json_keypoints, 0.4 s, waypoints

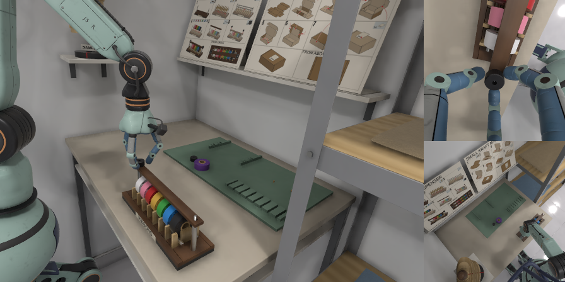R 249 -116 117, 0 0 -100, -96 26 0, 31, tips 0 -23 145, 20 11 146, -20 11 146. Base. Camera -11 -727 450, 60 71 -37, 78 -62 8
{"arm": {"points": [248.9, -115.7, 237.0, 273.5, -122.6, 117.1, 224.7, -109.3, 116.9], "thumb": [0.0, -23.5, 145.3], "index": [20.0, 11.4, 146.1], "middle": [-20.2, 11.5, 145.8]}, "base": [0.0, 0.0, 0.000]}

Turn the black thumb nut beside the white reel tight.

{"arm": {"points": [248.9, -115.7, 238.5, 272.6, -100.0, 118.6, 225.7, -131.6, 118.5], "thumb": [0.0, -26.5, 146.3], "index": [22.4, 13.0, 146.1], "middle": [-22.9, 13.2, 146.8]}, "base": [0.0, -0.1, 0.000]}
